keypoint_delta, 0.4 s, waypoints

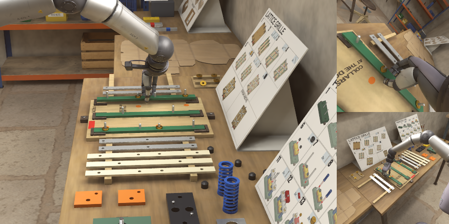R -60 599 1489, -10 100 -2, -15 0 99, 17, tips 13 24 104, 17 54 105, 4 54 105, -10 53 102. Base. Camera 628, 0 40 92, 100 -1 0

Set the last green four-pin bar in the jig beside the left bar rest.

R500500500498501515502501485t499518494i500490497m499495499r500496498 B500500500
